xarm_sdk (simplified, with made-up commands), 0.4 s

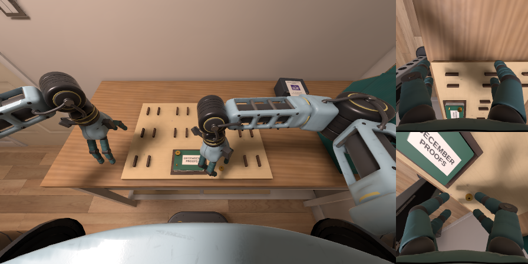R 304 -61 79, -14 -14 -98, 71 -70 0, 44, tips 18 -30 131, 19 30 131, -19 30 131, -19 -30 131. L 368 294 110, 0 0 -100, 100 -1 0, 112, tips 19 65 131, 19 -65 131, -19 -66 131, -19 65 131. Base. Head 0 56. Camera 124 2 539, 56 0 -83, 0 -100 0
right.set_servo_cartesian([304.2, -60.8, 78.9, -179.9, 11.4, 45.4])
right.set_gripper_position(331)
right.move_thumb(18.1, -29.7, 131.4)
right.move_index(18.6, 30.1, 130.8)
right.move_middle(-18.6, 29.6, 131.4)
right.move_ring(-18.6, -29.7, 130.9)
left.set_servo_cartesian([367.5, 293.7, 110.0, -179.9, 0.0, 89.3])
left.set_gripper_position(850)
left.move_thumb(18.6, 65.3, 131.3)
left.move_index(18.6, -65.0, 131.3)
left.move_middle(-18.6, -65.7, 131.1)
left.move_ring(-18.6, 65.3, 131.4)
base.move(0.0, 0.0, 0.0)
head.move(0.0, 56.0)

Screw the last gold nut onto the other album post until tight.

right.set_servo_cartesian([308.3, -97.3, 77.7, -179.8, 14.4, 95.4])
right.move_thumb(18.1, -30.1, 131.3)
right.move_index(18.6, 29.8, 130.9)
right.move_middle(-18.6, 29.4, 131.1)
right.move_ring(-18.6, -29.8, 130.9)
left.set_servo_cartesian([367.6, 293.6, 110.0, -179.9, -0.1, 89.3])
left.move_thumb(18.6, 65.2, 131.3)
left.move_index(18.6, -64.9, 131.4)
left.move_middle(-18.6, -66.5, 131.1)
left.move_ring(-18.6, 65.6, 131.4)
base.move(-0.1, 0.0, 0.0)
